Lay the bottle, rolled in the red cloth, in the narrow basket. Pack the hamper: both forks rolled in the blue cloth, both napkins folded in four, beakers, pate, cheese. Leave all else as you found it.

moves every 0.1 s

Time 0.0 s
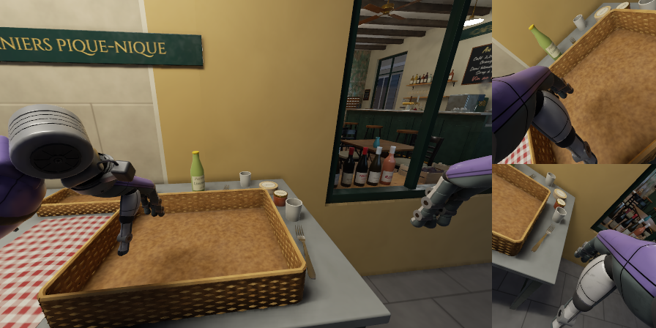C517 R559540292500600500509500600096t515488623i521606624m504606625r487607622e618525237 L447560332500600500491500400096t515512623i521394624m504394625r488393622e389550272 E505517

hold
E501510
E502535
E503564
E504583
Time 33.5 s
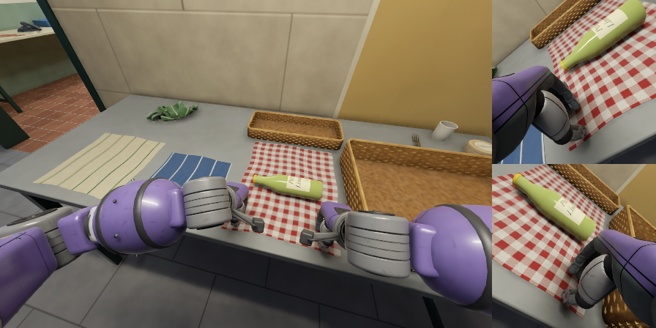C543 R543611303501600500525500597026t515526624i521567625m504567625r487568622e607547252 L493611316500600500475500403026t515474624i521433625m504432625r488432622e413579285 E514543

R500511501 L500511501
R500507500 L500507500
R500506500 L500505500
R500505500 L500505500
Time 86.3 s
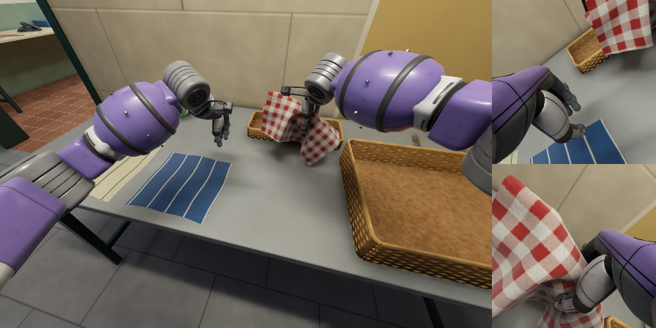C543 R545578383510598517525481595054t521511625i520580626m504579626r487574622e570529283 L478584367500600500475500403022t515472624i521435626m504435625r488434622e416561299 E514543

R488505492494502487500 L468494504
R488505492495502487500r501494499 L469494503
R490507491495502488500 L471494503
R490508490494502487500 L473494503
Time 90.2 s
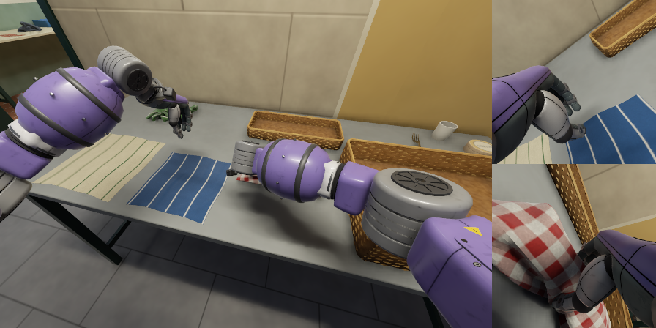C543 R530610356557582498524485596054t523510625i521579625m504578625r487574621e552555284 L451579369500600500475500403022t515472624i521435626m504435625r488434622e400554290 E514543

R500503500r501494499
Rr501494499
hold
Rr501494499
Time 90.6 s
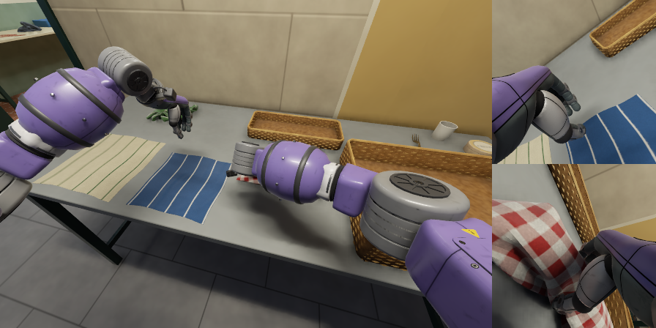C543 R530611356557582498524485596054t522510625i521579625m503578625r487574621e551556284 L451579369500600500475500403022t515472624i521435626m504435625r488434622e400554290 E514543

R501502500t500551483i499472493m501484496r501495500
Rt496535493i499485498m501494499r501504501
Rt494505500i500506501m501510500r500516501 L500500500
Rt494487499i500517500m501517500r500521500
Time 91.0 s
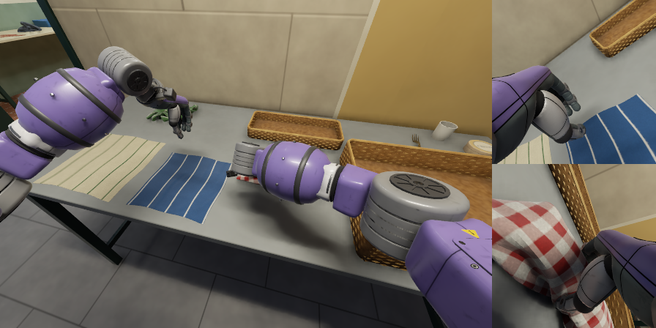C543 R530611356557582498525485596055t519512625i521582626m504582626r487581622e551556284 L451579369500600500475500403022t515472624i521435626m504435625r488434622e400554290 E514543

Rt496483499i500518499m500518499r500519499
Rt498484499i500512499m500511499r500510499
Rt499494500i500503500m500503500r500503500
Rt500499500i500499500
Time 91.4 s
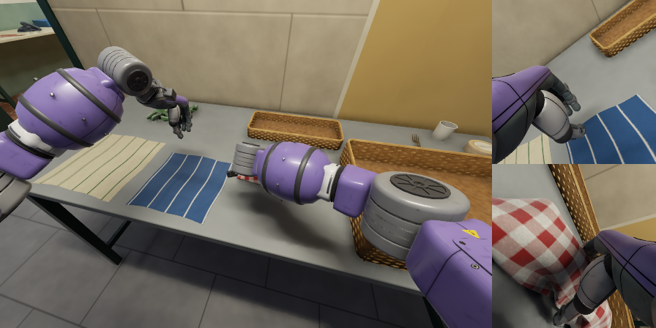C543 R530611356557582498524485596089t515495624i521599625m504598625r487598621e552556284 L451579369500600500475500403022t515472624i521435626m504435625r488434622e400554290 E514543

Rt500501500
Rt500501500
hold
hold
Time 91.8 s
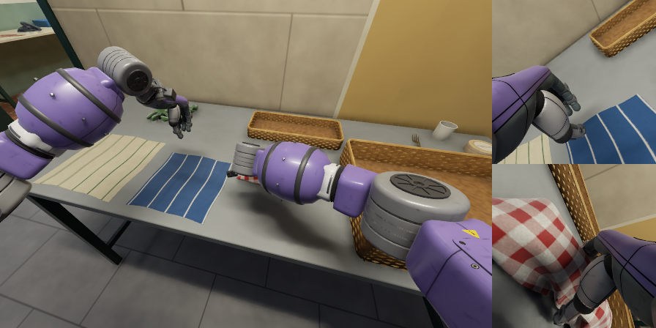C543 R530611356557582498524485596087t515496624i521597625m504597626r487598622e552556284 L451579369500600500475500403022t515472624i521435626m504435625r488434622e400554290 E514543

hold
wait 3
R499490500
R499481500
R499477500
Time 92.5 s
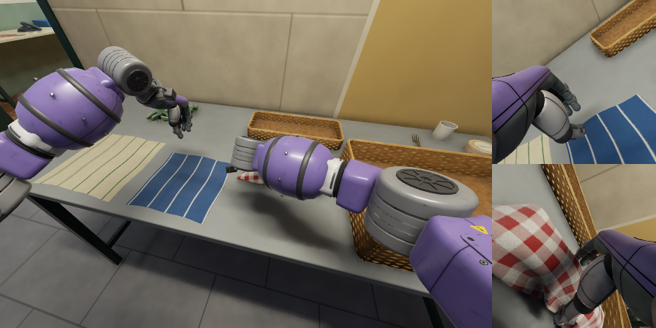C543 R530606356557582499524485596087t515496624i521597625m504597626r487598622e552555284 L451579369500600500475500403022t515472624i521435626m504435625r488434622e400554290 E514543

R500478500
R500480499e505487503
R500482498501500501500
R501487494504499504500
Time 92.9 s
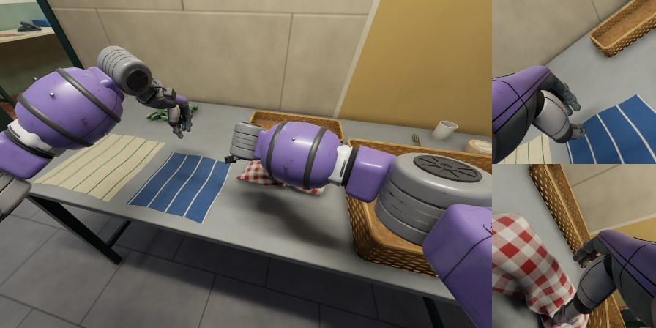C543 R529598355556583500524484596087t515496624i521597625m504597626r487598622e555549285 L451579369500600500475500403022t515472624i521435626m504435625r488434622e400554290 E514543

R503491491508497508500
R505495488510496510500
R504498486510496510500
R504500486510496510500
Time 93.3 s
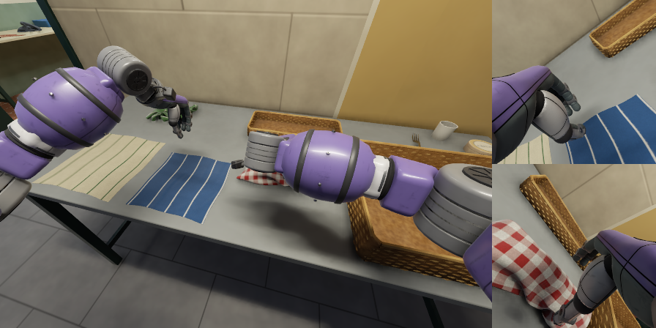C543 R530596350543589516522473594087t515496624i521597625m504597626r487598622e568551282 L451579369500600500475500403022t515472624i521435626m504435625r488434622e400554290 E514543

R504499487510496510500
R504499487509496510500
R504499487509496510500
R504500486510496510500e526505483
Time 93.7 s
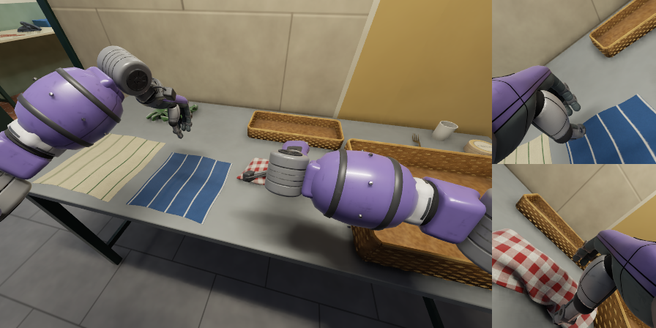C543 R531595346529591529521464591087t515496624i521597625m504597626r487598622e580555275 L451579369500600500475500403022t515472624i521435626m504435625r488434622e400554290 E514543

R505500487510496510500
R505500487510496510500
R504500487509496509500
R502500492506498506500
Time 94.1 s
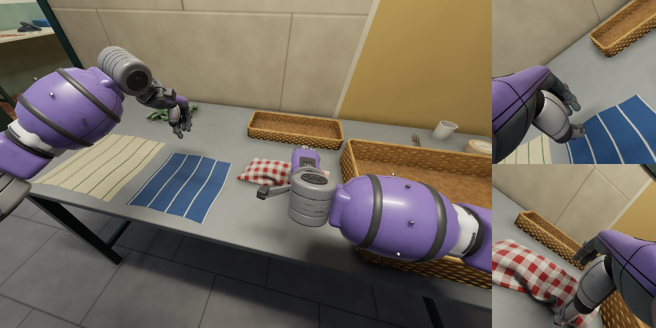C543 R533595341514589544521454586087t515496624i521597625m504597626r487598622e590557267 L451579369500600500475500403022t515472624i521435626m504435625r488434622e400554290 E514543

hold
R500500500
R500500500
hold
Rt517508501i501508498m500504500
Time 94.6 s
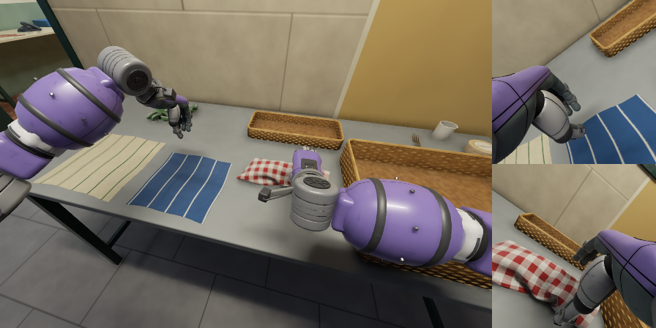C543 R533595340512588546522453585087t515496624i521597625m504597626r487598622e591558266 L451579369500600500475500403022t515472624i521435626m504435625r488434622e400554290 E514543

Rt546536495i503524490m500514499r499509498
Rt557563478i504534482m500532493r498520496
Rt536580459i504531480m500547480r496536484
Rt497574455m500533484r497530484
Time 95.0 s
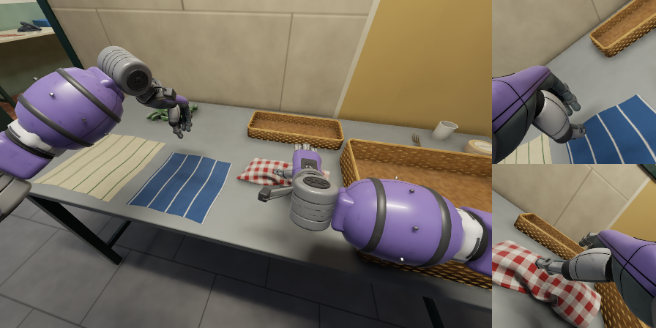C543 R533595340512588546522453585068t571542613i524626612m504623622r486614619e591558266 L451579369500600500475500403022t515472624i521435626m504435625r488434622e400554290 E514543

Rt483547469i502509492m500518487r497523483
Rt483523484i501507493m500508492r499511490
Rt492507496r499506493
R500502500t495503500
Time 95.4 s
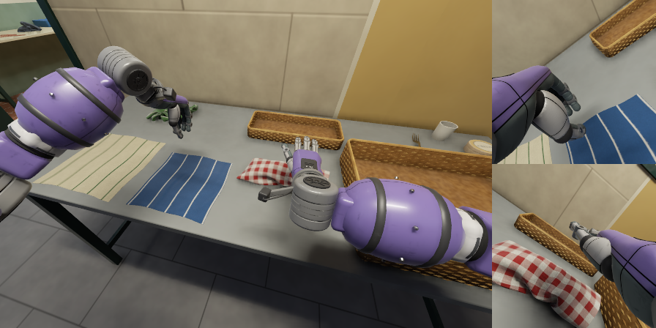C543 R533595340512588546522453585029t559603573i527642599m504651604r483643600e591558266 L451579369500600500475500403022t515472624i521435626m504435625r488434622e400554290 E514543

R500512500t497500501
R500524500t498500501
R500529500e497511497
R500529500e496510498
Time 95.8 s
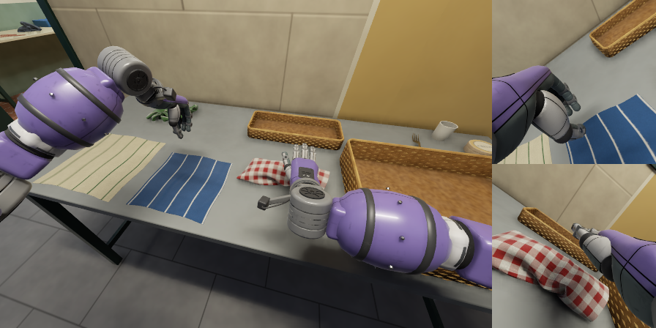C543 R533603340512588545522453585030t555604575i527643597m504653602r482645597e590562265 L451579369500600500475500403022t515472624i521435626m504435625r488434622e400554290 E514543

R500529500e495512497
R499527500e495512497
R499520500
R500512500
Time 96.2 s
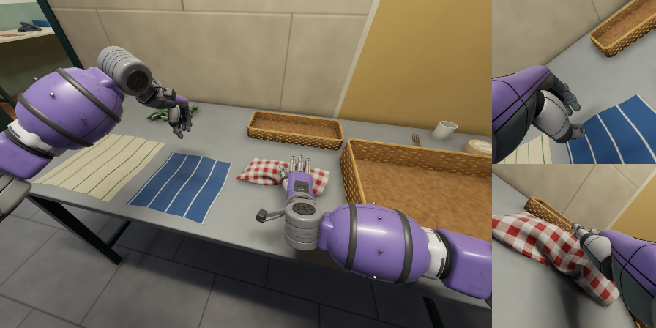C543 R533614340512588546522453585030t555604575i527643597m504653602r482645597e588566264 L451579369500600500475500403022t515472624i521435626m504435625r488434622e400554290 E514543

R501508500
R500507500
R500507500
R500507501
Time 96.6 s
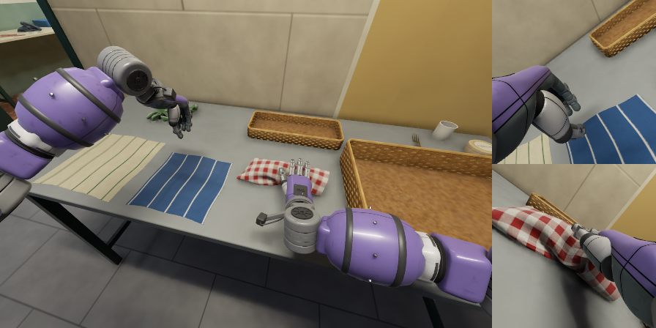C543 R533618340512588546522453585030t555604575i527643597m504653602r482645597e587568263 L451579369500600500475500403022t515472624i521435626m504435625r488434622e400554290 E514543

R501504505
R503502510i500499500
R504501514
R504501515i500498502
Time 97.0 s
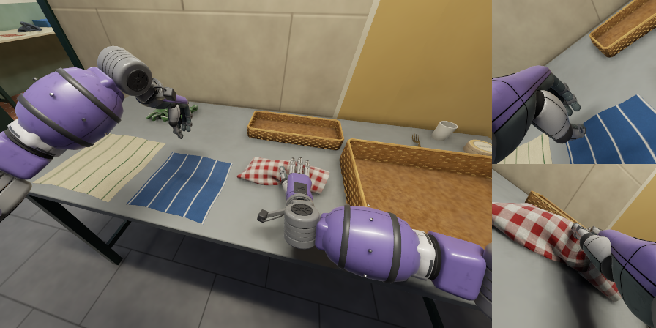C543 R534619344512588546522453585030t555604575i527644595m504653602r482645597e586568264 L451579369500600500475500403022t515472624i521435626m504435625r488434622e400554290 E514543

R503500514e497495506
R504499514
R504500514
R504500514
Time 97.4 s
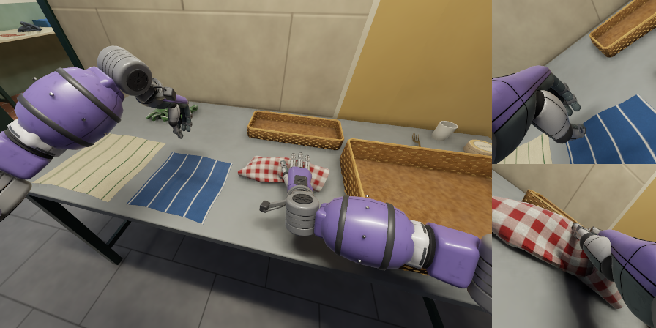C543 R535618350512588546522453585029t555604574i526643597m504653602r482645597e585567266 L451579369500600500475500403022t515472624i521435626m504435625r488434622e400554290 E514543

R503500514
R503501514
R504502514t500500501
R504502514
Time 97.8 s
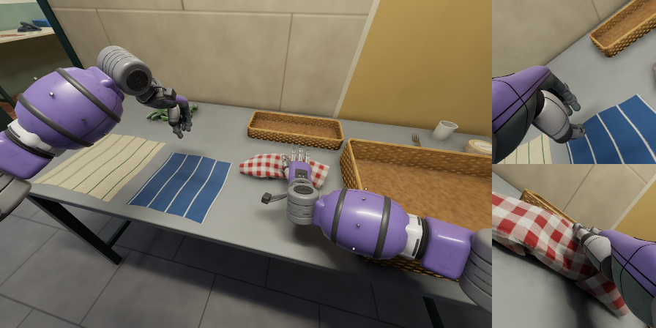C543 R537618355512588546522452585028t554605573i526643597m504653602r482645597e583566268 L451579369500600500475500403022t515472624i521435626m504435625r488434622e400554290 E514543

R504502514t502499501e495495506
R503501514t502498502
R504500514
R504501514t502498502
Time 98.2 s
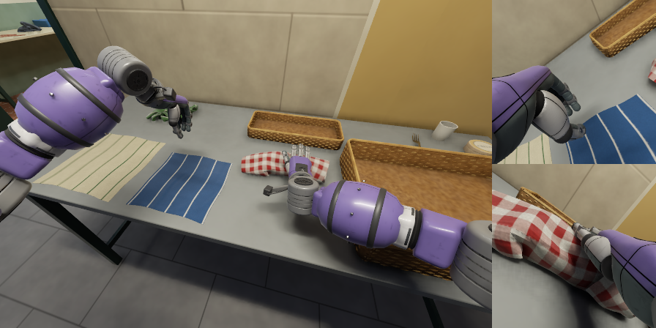C543 R538618362512588546522453585029t556604574i526643597m504653602r482645597e581565270 L451579369500600500475500403022t515472624i521435626m504435625r488434622e400554290 E514543

R504502515
R504502514t500499501
R504502514
R504503514
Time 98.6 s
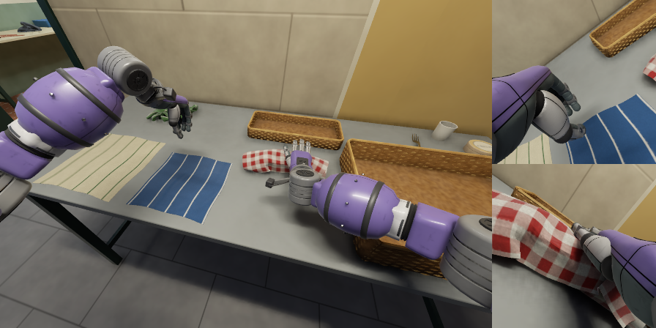C543 R540618368512588546522452585029t556604574i526643597m504653602r482645597e578565272 L451579369500600500475500403022t515472624i521435626m504435625r488434622e400554290 E514543

R504504514
R503504514t502499502
R503504514e490497507
R504503514e490496507
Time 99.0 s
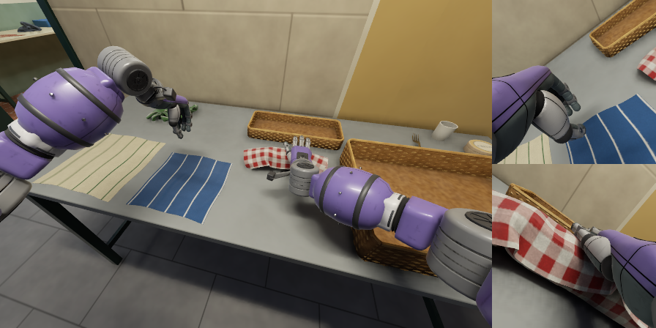C543 R541618374511588546522453585029t556604574i526643597m504653602r482645597e574564274 L451579369500600500475500403022t515472624i521435626m504435625r488434622e400554290 E514543

R504503514
R504503514
R505504515
R505505515
